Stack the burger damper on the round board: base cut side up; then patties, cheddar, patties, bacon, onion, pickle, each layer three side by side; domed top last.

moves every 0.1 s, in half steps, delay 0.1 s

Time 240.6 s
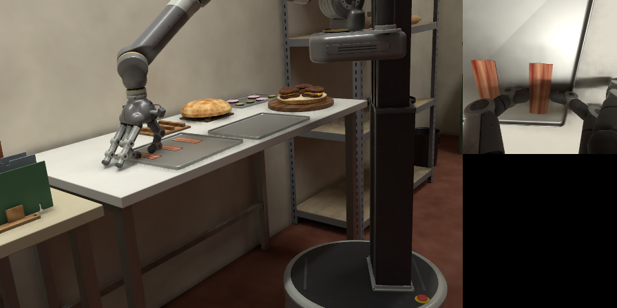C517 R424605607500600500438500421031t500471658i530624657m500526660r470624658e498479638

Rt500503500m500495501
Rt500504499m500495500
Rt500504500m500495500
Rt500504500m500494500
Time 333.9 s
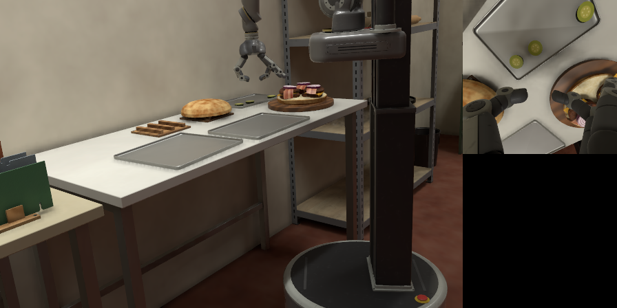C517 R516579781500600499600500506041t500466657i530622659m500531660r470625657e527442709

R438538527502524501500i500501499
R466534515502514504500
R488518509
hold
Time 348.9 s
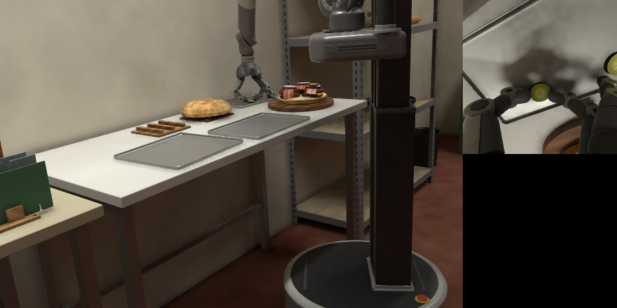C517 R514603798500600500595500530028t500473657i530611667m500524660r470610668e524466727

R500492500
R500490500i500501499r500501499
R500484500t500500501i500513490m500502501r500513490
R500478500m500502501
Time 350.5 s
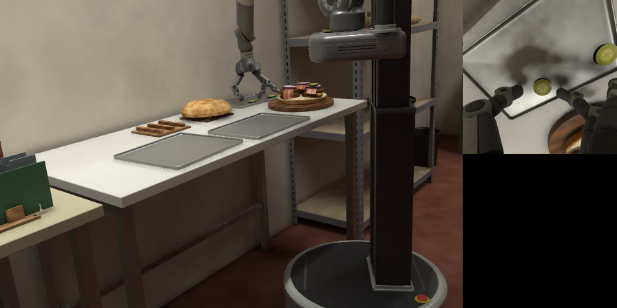C517 R514599798502600501598498519063t500456670i530624657m500542671r470625656e523464724

R500510500500502500500t500501499
R500510500
R500510500
R496508500
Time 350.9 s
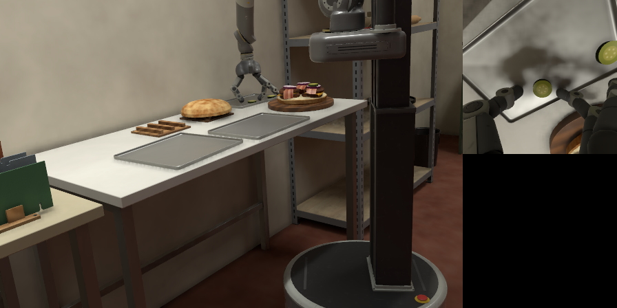C517 R514601798502600500598498518062t500456669i530624657m500542671r470625656e522466725

R489504498
R482502495
R478502494
R475502495t500499500
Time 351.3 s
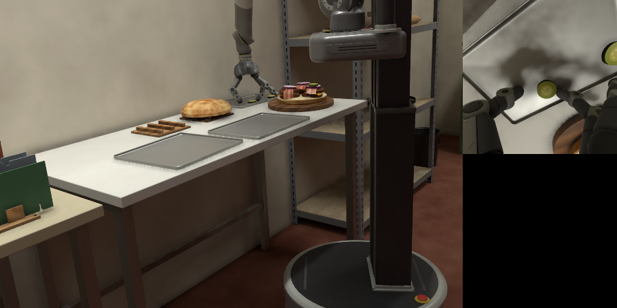C517 R512602798502600500598498518061t500457668i530624657m500542671r470625656e521467724

R475502495
R475502495t500498501
R475500495t500497501
R477500496
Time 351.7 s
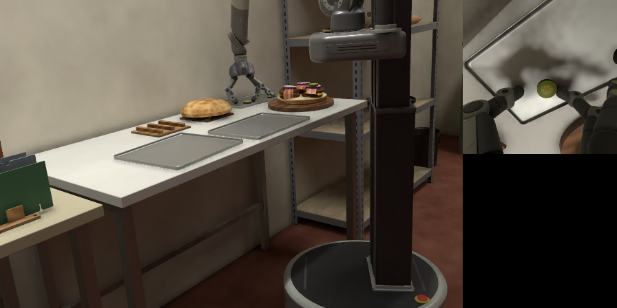C517 R506602797502600500598498518061t500458668i530624657m500542671r470625656e519468723

R477502496t500497501
R481502496
R490502497
hold
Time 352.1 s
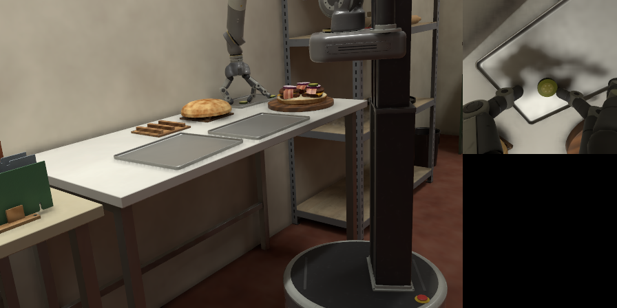C517 R502601796502600500598498518062t500456668i530624657m500542671r470625656e517470721

hold
R500500500500510500500t500502497m500494491
R503496502500522500500t500505492m500490489
R507492504500536500500m500496492
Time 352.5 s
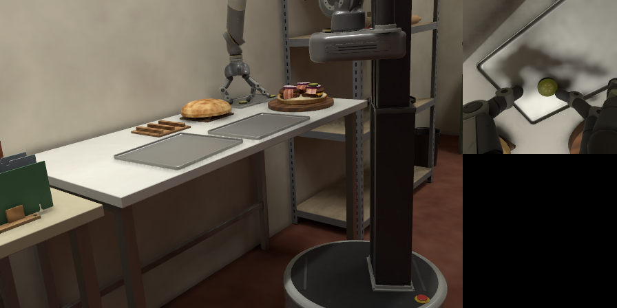C517 R502601796502600500599498512056t500457667i530624657m500537666r470625656e517470721

R509488505499548502500m500497497
R509486505501554503500t500501497
R509486505501554503500t500501498
R508492502501546503500t500502498
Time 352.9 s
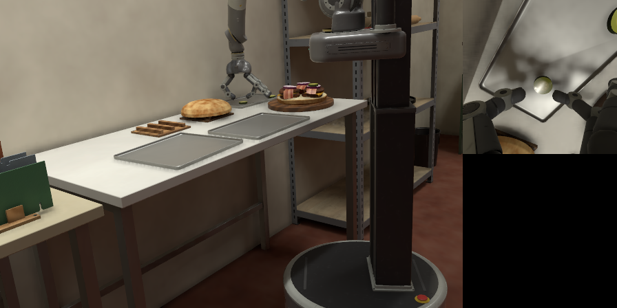C517 R504599797500600500597500476047t500462659i530624657m500533660r470625656e516470719

R508502502502532501500t500503499
R503518502500518500500t500499502m500498499r500499501
R502530501500506500500t500501502i500496503m500495498r500495504
R500532500t500499501i500501500m500499500r500499500
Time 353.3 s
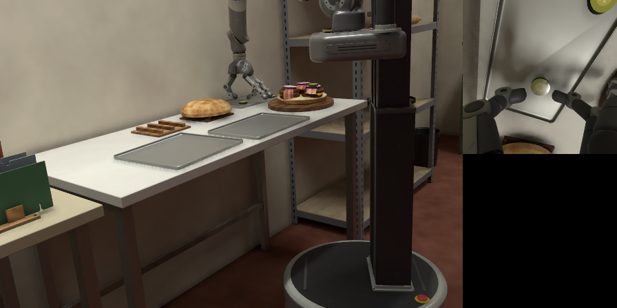C517 R505601797499600500589501455044t500464658i530624657m500531660r470625657e514472718

R500524500t500502499i500498502m500497500r500498502
R500512500t500502499i500502498m500502501r500503498
Rt500500499i500501500m500498500r500501500
Rt500501499i500494505m500496499r500496503
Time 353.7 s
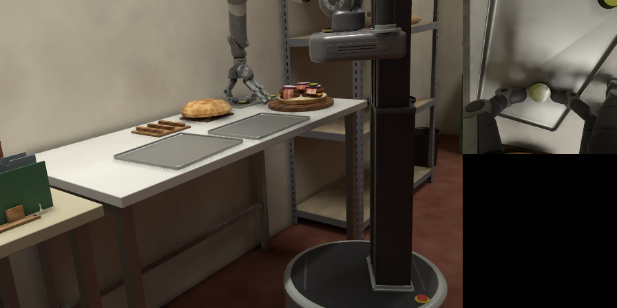C517 R505605798499600500590501455041t500465658i530623658m500529660r470624657e514475720

Rt500503499i500492506m500494499r500493506
Rt500504499i500492506r500492506
Ri500492506m500496499r500492506
Rt500503500i500492505r500492506
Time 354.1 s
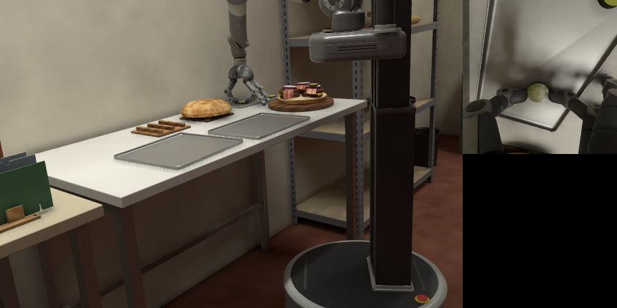C517 R505605798499600500590501456034t500467657i530616664m500524659r470617664e514475720

Rt500503500i500492505m500497500r500492505
R500502500i500492505m500497500r500492505
Rt500503499m500496499
Rt500503499m500496499r500492505
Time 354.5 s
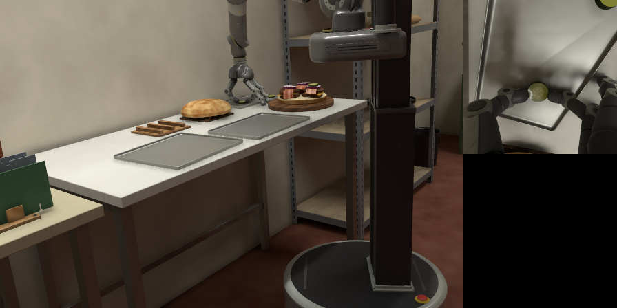C517 R505605797500600500590500455031t500468658i530611667m500523659r470612667e514475720

R497502501
R497500501m500497500r500495503
R497500501t500503500i500497502r500497502
R497500501i500499501r500499501
R497498501i500501500
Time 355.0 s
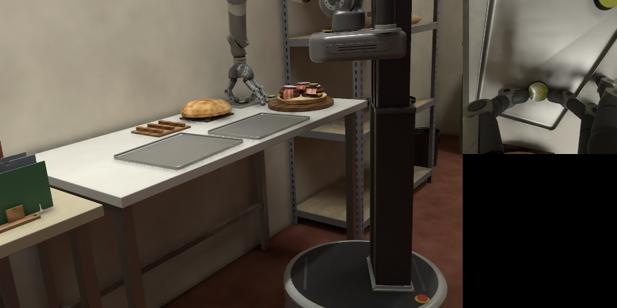C517 R505604797501600500590500455030t500469658i530609668m500522660r470610668e514475719

R500496500i500501499r500501499
R500496500i500503498m500498499r500503498
R500494500i500505497r500505497
R500492500i500506496m500498500r500506496
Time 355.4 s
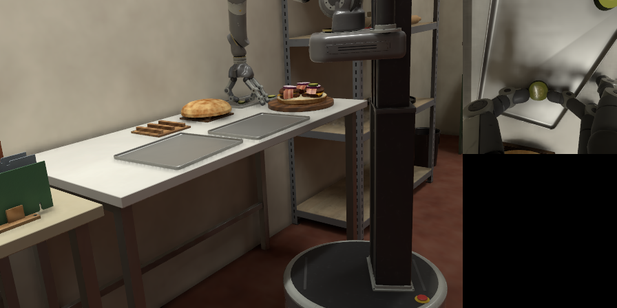C517 R505604798500600500590501456029t500470658i530611667m500522660r470611668e514474719

R500490500i500505497r500505496
R500482500i500504497r500504497
R500476500i500503497r500504497
R500474500i500503498
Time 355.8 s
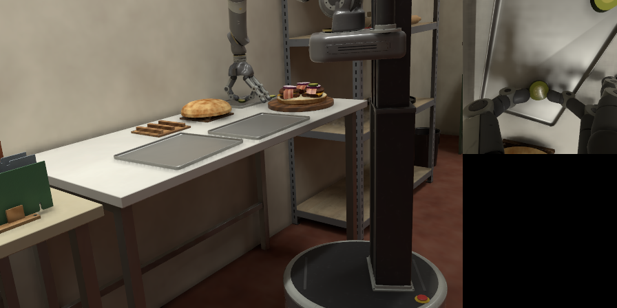C517 R505601798499600500590501456029t500470658i530618663m500522661r470618663e514472719

R500478500r500502498
R500486500i500502498r500502498
hold
Ri500501499
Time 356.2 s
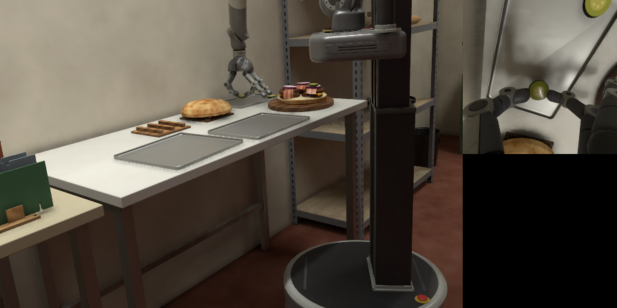C517 R505597798499600501590501455029t500471658i530621660m500522661r470621660e515469718

hold
hold
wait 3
R500514500
R500526500
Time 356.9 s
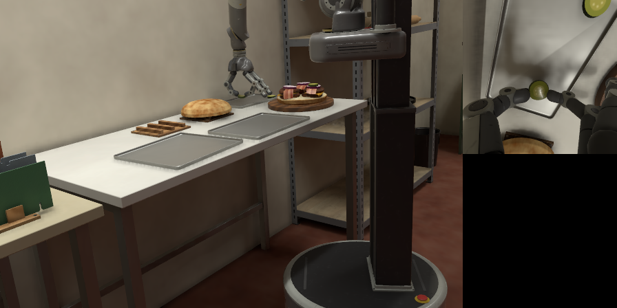C517 R505597798499600501590501456028t500471658i530622659m500522661r470622659e515469718

R500532500
R500528500i500501500
R500516500t500500499i500501499m500501500r500501499
R500504500t500498500i500501499m500506500r500502498
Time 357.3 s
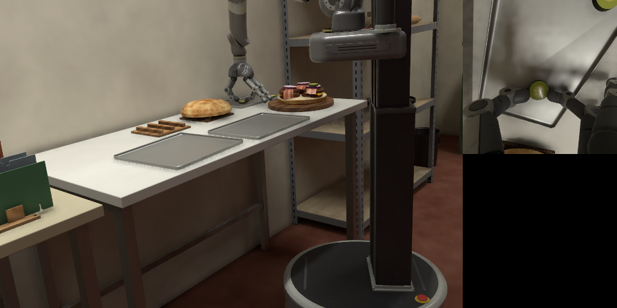C517 R505603797499600500590501456029t500471658i530623658m500522661r470622659e514474719

Rt500496500i500503497m500508499
Rt500496500m500508499r500502498
hold
Rm500502500
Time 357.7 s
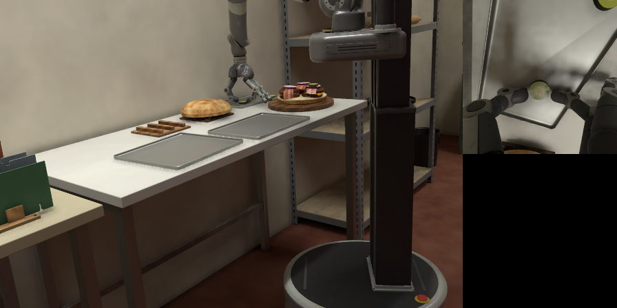C517 R505604797499600500590501456040t500467658i530622659m500531660r470624657e514474719

hold
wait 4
R500494500500512500500
R502488501500526500500
R502482501500540500500
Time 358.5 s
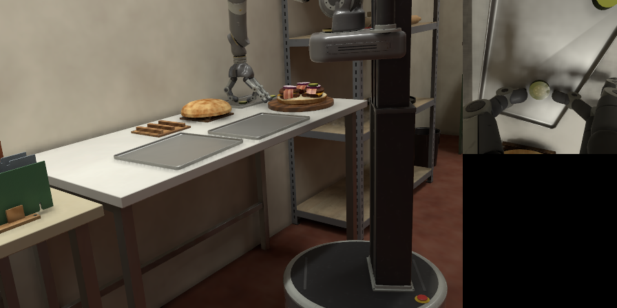C517 R505603798499600500588501452042t500466658i530622659m500532660r470625657e514474719

R500478500499550502500
R501478503500548500500
R501486503500540500500
R500510500500524500500
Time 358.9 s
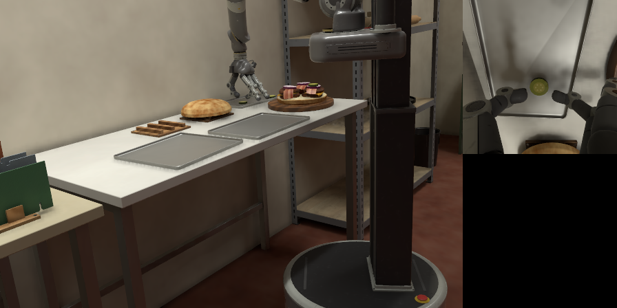C517 R505599798499600501567501426042t500466658i530622659m500532660r470625657e512474716

R502530501500510500500
R500534500
R500526500
R501514498
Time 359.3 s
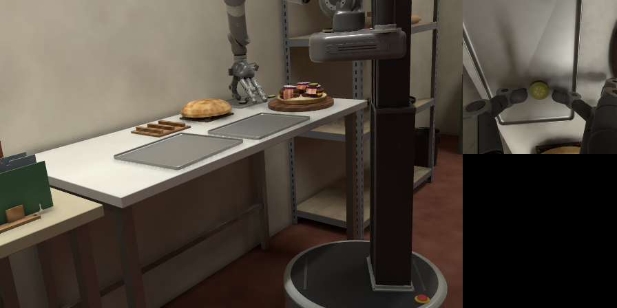C517 R505603798499600501558501418042t500466658i530622659m500532660r470625657e511478716

Rt500506500i500502498m500496500
Rt500507500m500495500
hold
Rt500501500m500499500
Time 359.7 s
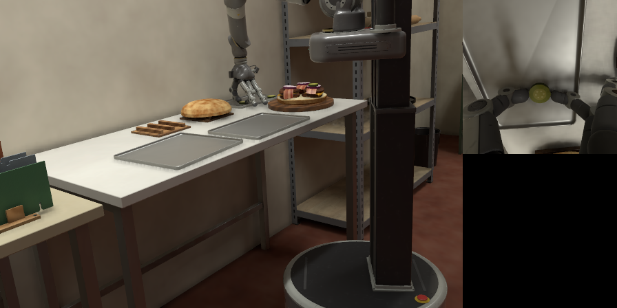C517 R506605798499600501558501418036t500470658i530622660m500529660r470625657e511479717

Ri500502498m500497499r500498502
Rt500501499i500498502m500495499r500494505
Ri500496504r500493506
Rt500502499i500495504m500496499r500492506
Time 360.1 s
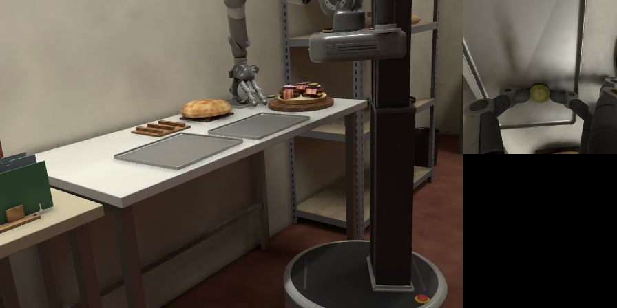C517 R505605798499600501558501418033t500471658i530620661m500527660r470623659e511479717

Rt500502499i500495504m500496499r500492506
Ri500495504r500492506
Rt500503500i500496503r500492505
Rr500492505
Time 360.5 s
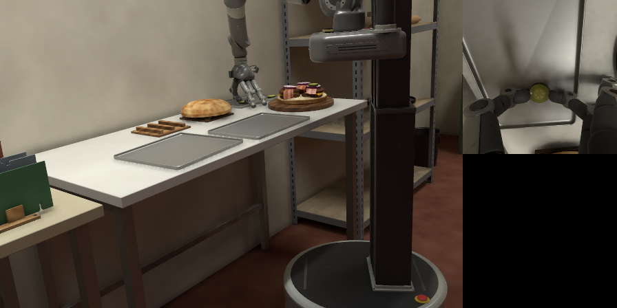C517 R506605798499600501558501418030t500471657i530615665m500525659r470614665e511479717

Rt500503499m500496499r500492505
hold
R499502502t500502499m500497499
R499500502i500501499r500496503
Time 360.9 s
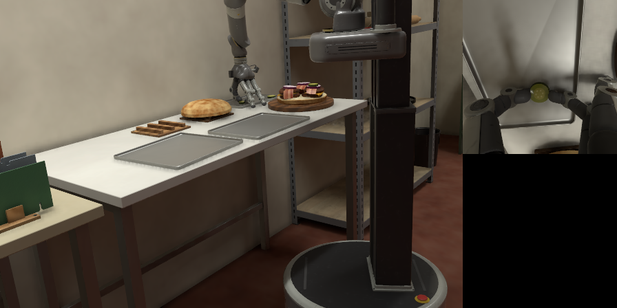C517 R506604798500600500558500418029t500472658i530612667m500525659r470610668e511479717

R499500502i500503498r500497502
R499498502r500499501
Ri500504497m500498500r500499500
R500496500i500504497r500501499
